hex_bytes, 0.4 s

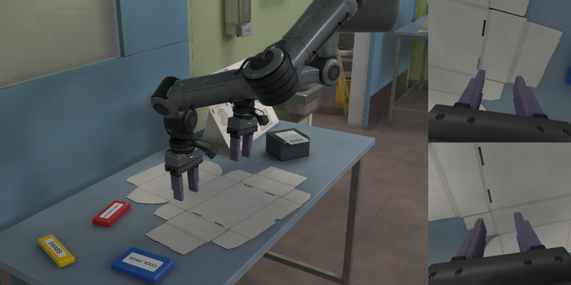R 69 618 1447, -8 99 -9, -65 -12 -75, 48. L -88 620 1211, 2 100 3, -64 4 -77, 48. Base. Camera 1574, -1 37 93, 100 2 0

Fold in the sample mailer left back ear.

5D5925AB97097F88497CD49B83B83F8778068827D2800800800
